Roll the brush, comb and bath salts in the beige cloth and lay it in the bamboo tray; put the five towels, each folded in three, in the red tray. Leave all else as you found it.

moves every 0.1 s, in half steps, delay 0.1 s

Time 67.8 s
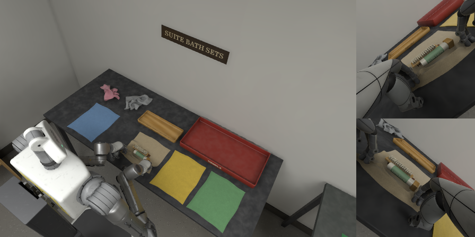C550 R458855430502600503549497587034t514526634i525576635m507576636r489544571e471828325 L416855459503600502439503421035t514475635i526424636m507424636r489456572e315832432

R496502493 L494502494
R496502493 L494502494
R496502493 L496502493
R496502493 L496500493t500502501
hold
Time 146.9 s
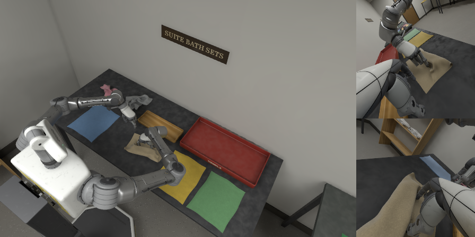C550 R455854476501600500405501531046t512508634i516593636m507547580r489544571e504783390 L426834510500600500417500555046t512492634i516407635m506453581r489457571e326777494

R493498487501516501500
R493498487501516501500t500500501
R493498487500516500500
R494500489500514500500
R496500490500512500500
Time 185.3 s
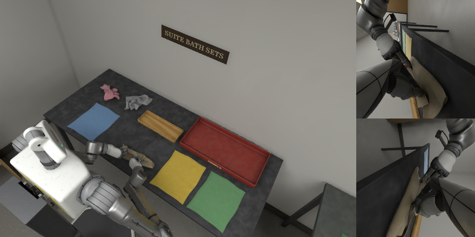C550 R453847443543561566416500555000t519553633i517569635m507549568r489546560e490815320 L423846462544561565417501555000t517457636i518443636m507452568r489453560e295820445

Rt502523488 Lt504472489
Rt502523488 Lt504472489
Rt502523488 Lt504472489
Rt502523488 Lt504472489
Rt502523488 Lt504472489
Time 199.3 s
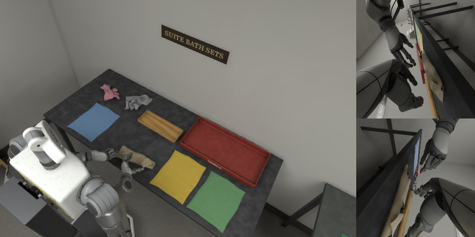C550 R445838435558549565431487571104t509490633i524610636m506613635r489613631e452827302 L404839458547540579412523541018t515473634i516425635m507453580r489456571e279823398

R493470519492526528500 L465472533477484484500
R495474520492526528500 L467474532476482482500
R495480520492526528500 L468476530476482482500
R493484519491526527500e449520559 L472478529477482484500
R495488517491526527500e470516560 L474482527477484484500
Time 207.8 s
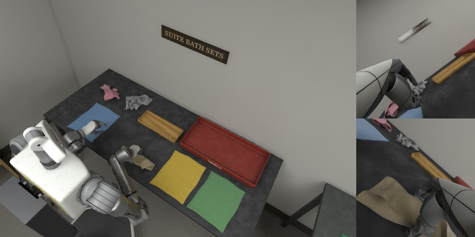C550 R438854456500600501538499593057t511502634i526575636m507576636r489577631e458833354 L384826493544574550451567444018t515473634i516425635m507453580r489456571e298831389

Rt501519500r500497499
Rt501519500
Rt501519500
Rt501519500
Rt501519500r500498500
Rt501519500
Rt501519500
Rt501519500
Rt501519500r500497499
Rt501519500
Rt501519500
Rt501519500
Rt501519500
Rt501519500
Rt501519500
Rt501519500
Rt501519500
Rt501519500
Rt501519500
Rt501519500
Rt501519500
Rt501519500
Rt501519500
Rt501519500
Rt501519500
Rt501519500
Rt501519500
Rt501519500
Rt501519500
Rt501519500
Rt501519500
Rt501519500
Rt501519500
Rt501519500
Rt501519500
Rt501519500
Rt501519500
Rt501519500
Rt501519500
Rt501519500
R500496497t501519500
R500490497t501519500
R500484497t501519500
R501478499t501519500
R501474499t501519500
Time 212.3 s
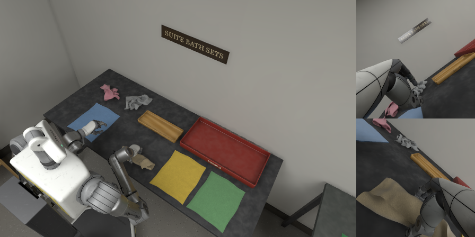C550 R438852456500600501538499593057t511502634i526574636m507576636r489577631e458833355 L384826493544574550451567444018t515473634i516425635m507453580r489456571e298831389

R501472501t501519500
R501474501t501519500
R502476504500502500500t501519500e507494518
R503476506t501519500
R504476510500502500500t501519500
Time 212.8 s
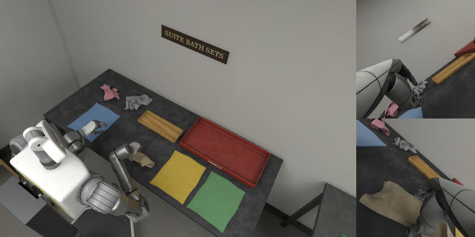C550 R439846457500600501539499592057t511502634i526574636m507576636r489577631e459832358 L384826493544574550451567444018t515473634i516425635m507453580r489456571e298831389

R505476513500502500500t501519500e513490527
R507478513499504499500t501519500e522486529
R507482513t501519500e526486525
R506488508t501519500e519490518
R503490506t501519500e512494511
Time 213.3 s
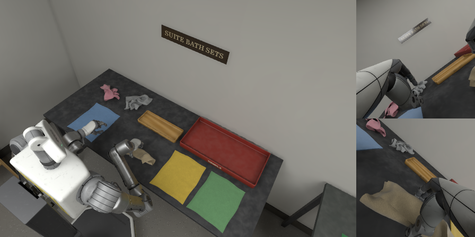C550 R441841460500600500541500591057t511502634i526574636m507576636r489577631e462829364 L384826493544574550451567444018t515473634i516425635m507453580r489456571e298831389

R501494501t501519500
R500496500t501519500
Rt501519500
Rt501519500
Rt501519500
Rt501519500
R503496500t501519500
R506494508t501519500
R510492518500502500500t501519500
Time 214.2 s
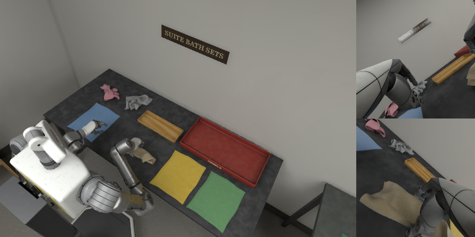C550 R441840461500600500541500591057t511502634i526574636m507576636r489577631e464828366 L384826493544574550451567444018t515473634i516425635m507453580r489456571e298831389

R516490529t501519500
R525488540t501519500
R531488554t501519500
R537486566503502500500t501519500
R541486573t501519500e520470555
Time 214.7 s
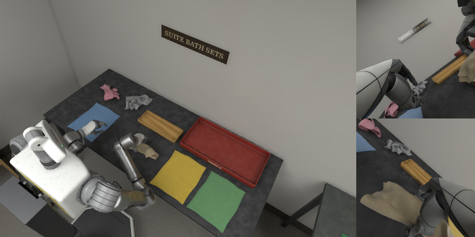C550 R446839471500600500541500591057t511502634i526574636m507576636r489577631e465825374 L384826493544574550451567444018t515473634i516425635m507453580r489456571e298831388

R544488575t501519500e544454558
R546490577501502499500t501519500e547448558
R546492577t501519500e530452556
R544496575501502501500t501519500e513460553
R544498575t501519500e504462554
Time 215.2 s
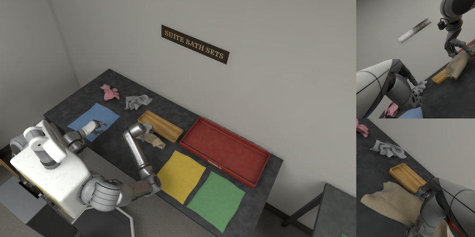C550 R457837491500600500543500590057t511502634i526574636m507576636r489577631e473814389 L384826493544574550451567444018t515473634i516425635m507453580r489456571e298831388

R544502575501502499500t501519500e507456554
R543506577t501519500e518442556
R546510577503502500500t501519500e511442555
R546510574503504500500t501519500e496450554
R540512566t501519500
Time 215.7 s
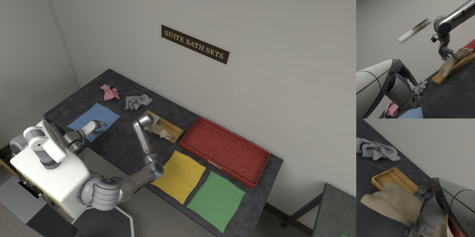C550 R470839514499600499545501590057t511502634i526575636m507576636r489577631e474799407 L384826493544574550451567444018t515473634i516425635m507453580r489456571e298831388

R532512556t501519500
R526510545t501519500
R522508532t501519500
R515504522t501519500
R512502514t501519500
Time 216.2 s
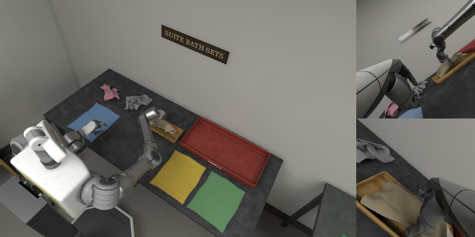C550 R477842527500600499545501589057t511502634i526575636m507576636r489577631e470792415 L384826493544574550451567444018t515473634i516425635m507453580r489456571e298831388

Rt501519500
R501496499501502499500t501519500
R500496497t501519500
Rt501519500
Rt501519500
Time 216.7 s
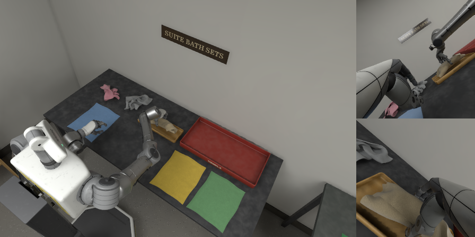C550 R478843529500600500546500589057t511502634i526575636m507576636r489577631e468790417 L384826493544574550451567444018t515473634i516425635m507453580r489456571e297831388

Rt501519500
R500498497t501519500
R500500497t501519500
R500504497t501519500
R500510497t501519500
R500516497t501519500
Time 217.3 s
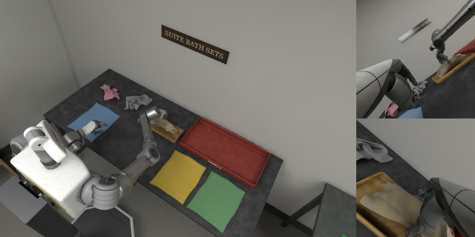C550 R478845529500600500546500589057t511502634i526575636m507576636r489577631e468790417 L384826493544574550451567444018t515473634i516425635m507453580r489456571e297831388

R499518499t501519500
R499518499t501519500
R497516497t501519500
R498516496t501519500
R500514497t501519500
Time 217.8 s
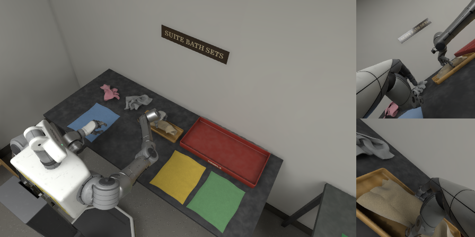C550 R478850529500600500546500589057t511502634i526575636m507576636r489577631e466791418 L384826493544574550451567444018t515473634i516425635m507453580r489456571e297831388

R500512500t501519500
R500508497t501519500
R500504497t501520500
Rt501519500r499498500
R500498497t501520500
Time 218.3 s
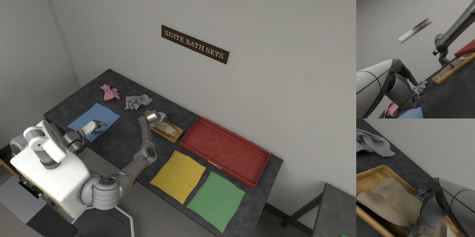C550 R478853530500600500546500589057t511502634i525574636m507576636r489577631e464791418 L384826493544574550451567444018t515473634i516425635m507453580r489456571e297831388

Rt501520500 L501498499
Rt501520500
Rt501520500r500497499
Rt499494500i499503500m500504500r500504500
Rt499493500
Rt499493499m499503499r500505500
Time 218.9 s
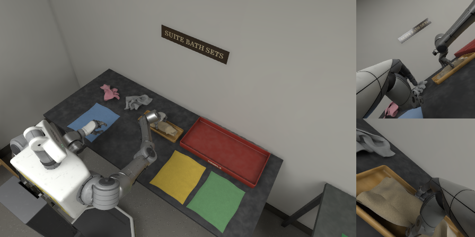C550 R478853530500600500546500589058t511501634i525575636m507576636r488577631e464791418 L384826493544574550451567444018t515473634i516425635m507453580r489456571e298831389

R500500497t499495499i500504499m499503499r500505500
Rt500499500i500503500m499504500r500505500
Ri500504500m500506501
Ri500505500m501506501
Rt500501500m502506501
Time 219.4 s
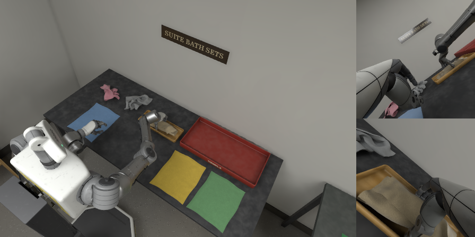C550 R478853530500600500546499589069t509495633i525580636m506580635r488585631e463791418 L384826493544574550451567444018t515473634i516425635m507453580r489456571e298831389

Rt500502500i500504500m502507501
Rm502507501
Rt500501500m501507501
Rt500501500
Rm499505501
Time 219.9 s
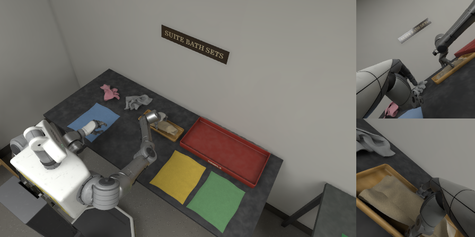C550 R478853529500600500546500589070t510499634i525585635m508585636r488586631e463791418 L384826493544574550451567444018t515473634i516425635m507453580r489456571e298831389

Rm498503501
hold
hold
R500494497
R501490496
R501486496t499495499m501498499
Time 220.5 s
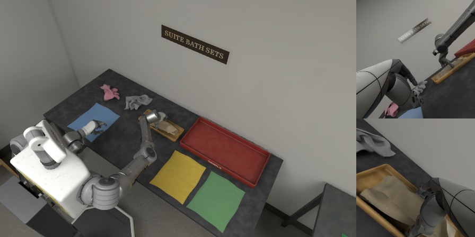C550 R478853530500600500546500589070t510500634i525585636m507587637r488586632e464791418 L384826493544574550451567444018t515473634i516425635m507453580r489456571e298831389

R500484497t499494499m501497499
R500480497t499493499
R500474497
R501468496t500497500
R500462494t500500499 L501498496
